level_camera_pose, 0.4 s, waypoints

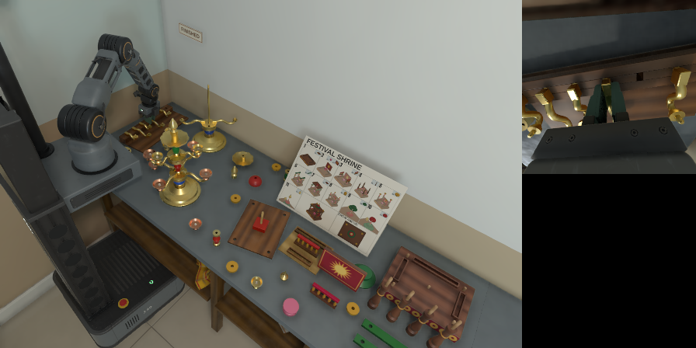R -463 1069 1419, -12 99 7, 49 0 87, 11. Base. Camera 1879, 7 70 71, 100 -9 0
R384767605488599507549500587011 B500500500

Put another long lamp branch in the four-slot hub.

R384757605487599507549500587008
